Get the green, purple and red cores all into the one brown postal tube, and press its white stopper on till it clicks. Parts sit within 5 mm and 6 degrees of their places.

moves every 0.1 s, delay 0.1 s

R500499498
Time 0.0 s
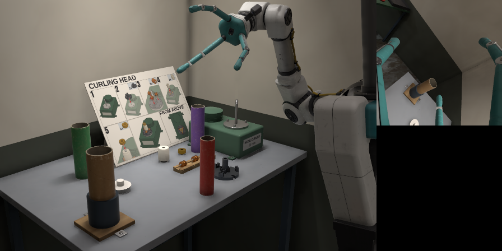C518 R510535500445522419418466546175t500404700i583548700m417548700e596594582

R499499499
R495497503500502500500
R488493510500504501500e496500499
R479488519500508501500e491499497
R470484529500511502500e486498495
R461479540500515502500e482496494
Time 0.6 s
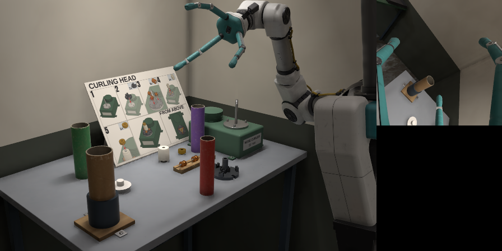C518 R505533505441521422421465551175t500404700i583548700m417548700e594593582

R454477550500518502500e478495493
R449475560499522501500e474493491
R445475570498525500500e471491489
R443476578497528498500e468489487
R443480584497531496500e465487485
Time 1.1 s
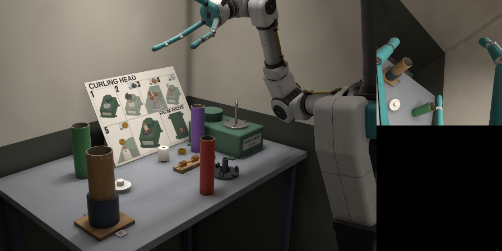C518 R484523530421519441439465571175t500404700i583548700m417548700e582589578

R445485589496533494500e463485482
R449492591494534491500e462483480
R454500590493535489500e462482477
R460509587493536486500e462480475
R467517580493536484500e462479473
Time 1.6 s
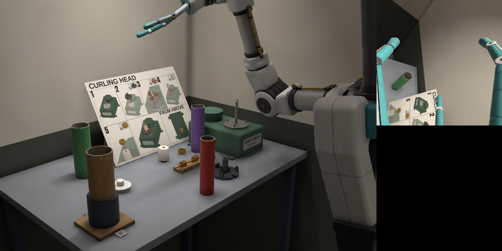C518 R461520571406526479473477593175t500404700i583548700m417548700e566581569

R475524571493536482500e463478471
R483529561494535481500e465479470
R490532550495534479500e467478468
R497532538496533479500e469477468
R504531527496531478500e473478468
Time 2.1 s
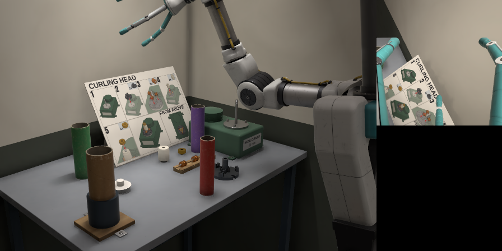C518 R453533602416551519515488598175t500404700i583548700m417548700e551572557

R509528517498529479500e475479469
R512525510499526480500e478480470
R514520503500524481500e482482472
R515515498501521483500e484483474
R515510495502518485500e487485478
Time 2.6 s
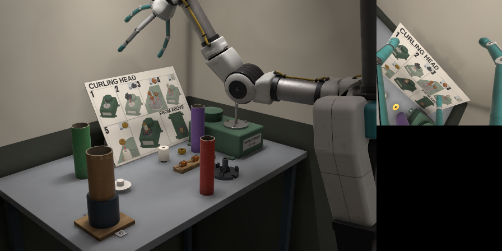C518 R459545610446572544547483587175t500404700i583548700m417548700e542564544

R513507494502514487500e491488481
R511504493502511490500e493490486
R509502494502508493500e494492489
R505501495501505495500e498495494
Re499496497
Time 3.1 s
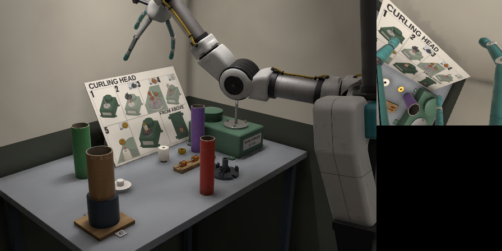C518 R465549609467578553558473577175t500404700i583548700m417548700e539561538

hold
hold
hold
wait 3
R501498497
hold
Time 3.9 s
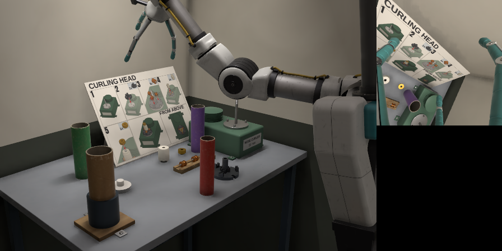C518 R465549609469578554559472576175t500404700i583548700m417548700e538560538

hold
R500498497
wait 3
R501499499
R501499500 B500500501
R503499501501501500500 B500499503
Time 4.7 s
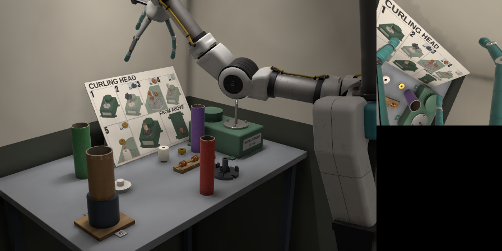C518 R465549609469578554559472576175t500404700i583548700m417548700e538560538

R504499502 B499499504
R506499503 B499499505
R507498504500502500500 B499499506
R507498506 B500498507
R508499507500502500500 B499498508
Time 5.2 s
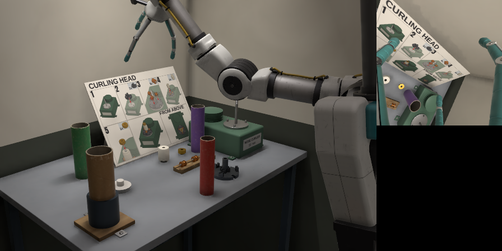C518 R465549608469578554559471576175t500404700i583548700m417548700e538561538

R510499509500502500500 B499498509
R512499509500503500500 B499498510
R513498510500503500500 B499497512
R514499512500503500500 B498497513
R515498513500503500500 B498497514
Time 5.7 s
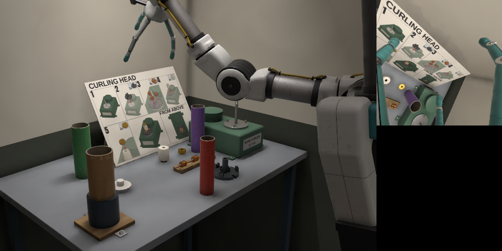C518 R465549608468578553558472576175t500404700i583548700m417548700e537562538

R516498514500504500500 B499497514
R516499514500504500500 B499496515
R518499516500505500500 B498496517
R520499516501505500500 B498496518
R521498517501505500500 B498496518
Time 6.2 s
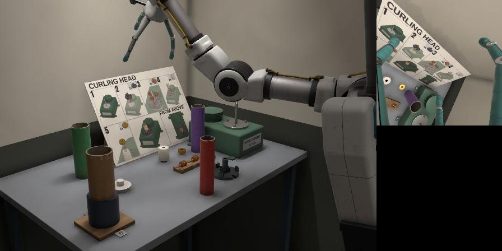C518 R465549608468578553558472576175t500404700i583548700m417548700e535563539

R520499518500505500500 B498496519
R522499520500505500500 B497496520
R523498520500505500500 B498495521
R524499521500505500500 B498495521
R524499523500506500500 B498495522
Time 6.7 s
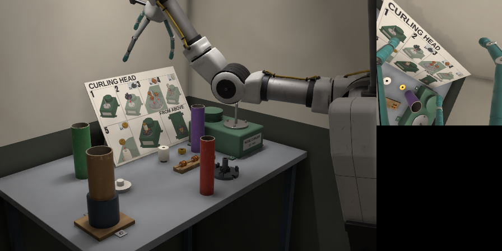C518 R464549607468578553558472576175t500404700i583548700m417548700e533565540

R525499523500506500500 B497495522
R526497522501506500500 B497495523
R527498523501506500500 B497495524
R526499523500506499500 B497494524
R527499524500506499500 B497494524
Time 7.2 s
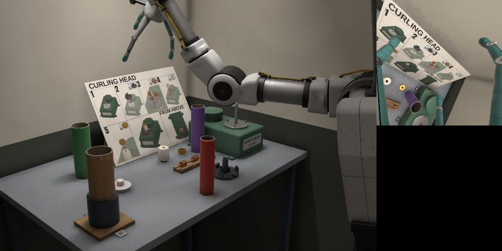C518 R464549607468578554558472576175t500404700i583548700m417548700e530566541

R528498525500506500500e505502511 B498494524
R528498525500507500500e504502508 B498494525
R528499525500507500500e503502506 B497494525
R528498525501507500500e503502507 B497495525
R529498525501507500500e503502508 B497495525
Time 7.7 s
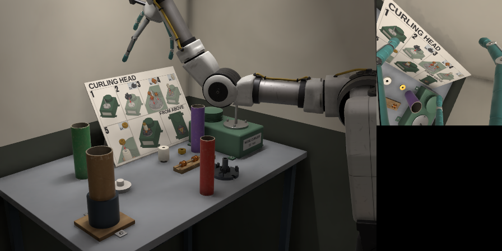C518 R464549607468578553558472576175t500404700i583548700m417548700e527567539

R528499525501507500500e503502509 B497494526
R528499525500507499500e503501509 B497494526
R529499527500506499500e504502510 B498494525
R528499526500506500500e503501510 B498494525
R528498525500506500500e503501510 B497494525
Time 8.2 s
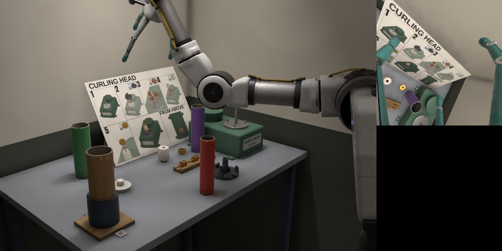C518 R463549607468578553558472577175t500404700i583548700m417548700e522568536

R528498525500507500500e503501510 B497495524
R528498524501507500500e503501511 B497495524
R527499524501507500500e503501511 B497495524
R527499524501506500500e503501511 B497494524
R527498524500506500500e503500512 B498494523
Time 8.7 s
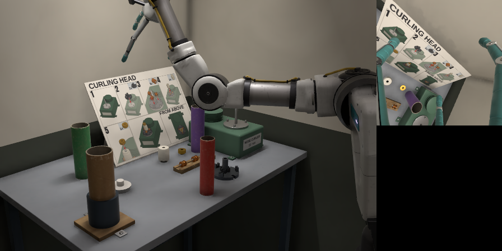C518 R464549607467578553558472576175t500404700i583548700m417548700e519569533

R526499523500506499500e503500512 B498495522
R525499523500506499500e503500512 B498495522
R525498521500506500500e502499512 B497495521
R524497520500506500500e503502511 B497495521
R523498521500505500500e502501511 B498496520
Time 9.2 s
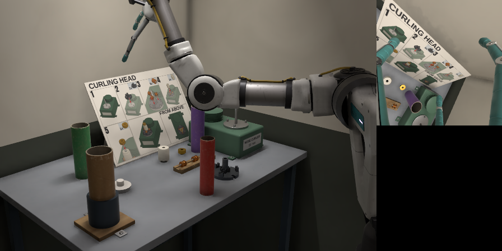C518 R464549607468578553558472577175t500404700i583548700m417548700e515569532

R522498520501505500500e502501511 B498496519
R521499519501505500500e502501510 B498496518
R521498517500505500500 B498496518
R520498517500504500500 B498496517
R518499516500504499500 B498496515
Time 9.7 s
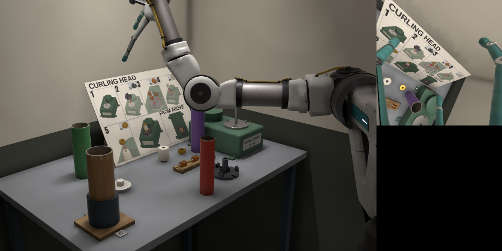C518 R464549607468578553558472577175t500404700i583548700m417548700e513569530

R518499515500504500500 B499497514
R517499514500504500500 B499497514
R515498512500504500500e501500506 B498497513
R515498511 B498497512
R514497511500503500500 B499498510
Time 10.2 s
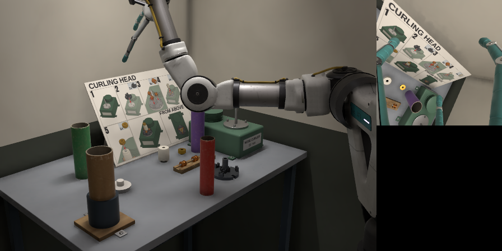C518 R464549607468578553558472576175t500404700i583548700m417548700e511569530

R512498510 B499498509
R510499508501503500500 B499498508
R509498507 B499498507
R508499506500502500500 B500499506
R507498505 B500499505
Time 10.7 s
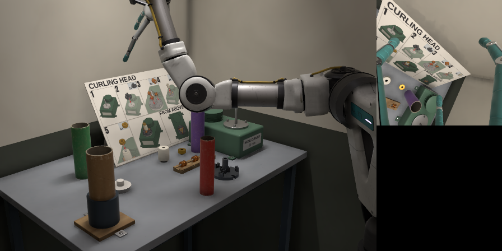C518 R464549608468578554558471576175t500404700i583548700m417548700e510570530

R506498503500501500500 B500499504
hold
R503499501 B500500501
R504499502500501500500
R506498503 B500500502
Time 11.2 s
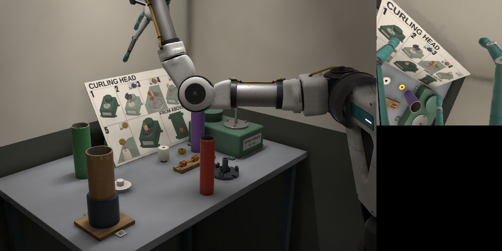C518 R464549608469578554558471576175t500404700i583548700m417548700e509570530

R508498505e500499502 B500500503
R508498505500501500500 B500500504
R509498506 B501501505
R510498507501502500500 B502501506
R512498509 B502501507
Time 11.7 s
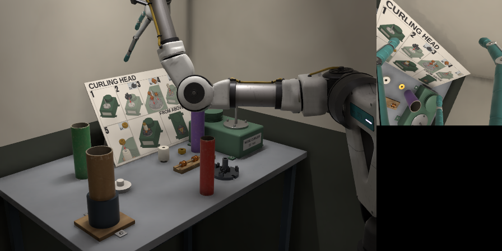C518 R465549608468578554558472576175t500404700i583548700m417548700e508569529

R513499511500502500500 B501501509
R516499514500503500500 B502501510
R518498516500503500500 B502501511
R519499517500503500500e502499510 B502501512
R521498519500503500500e502499510 B503501514
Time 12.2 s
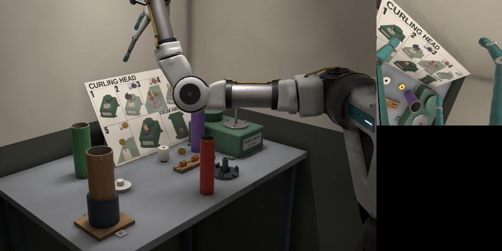C518 R464549608468578554558471576175t500404700i583548700m417548700e505570528

R523497520500504500500 B503501515
R523499522500504500500 B503502515
R525498524500505500500 B503502516
R527498524500505500500 B504502517
R528498525501505500500 B504502518
